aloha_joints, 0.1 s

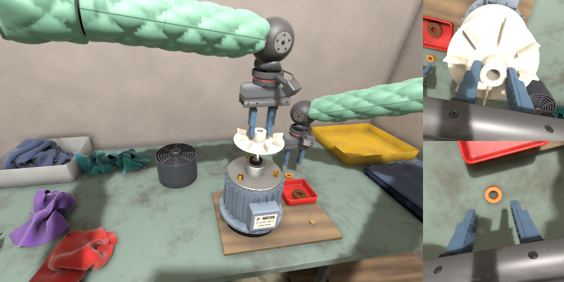R joints -33 113 16 109 102 -66 39, 657 -579 79, 0 0 -100, 22 97 0, 46. L joints 119 -3 -95 96 118 -81 82, 544 -326 321, 0 0 -100, 22 98 0, 33. Torso joints 622. Camera 147 -42 566, 81 -31 -50, -36 -93 0
[2.083, -0.047, -1.662, 1.668, 2.067, -1.420, 1.432, 0.30, -0.582, 1.967, 0.272, 1.901, 1.781, -1.148, 0.682, 0.41, 0.622]

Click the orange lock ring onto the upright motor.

[2.083, -0.047, -1.661, 1.668, 2.067, -1.419, 1.433, 0.00, -0.594, 1.964, 0.269, 1.901, 1.771, -1.132, 0.685, 0.41, 0.622]
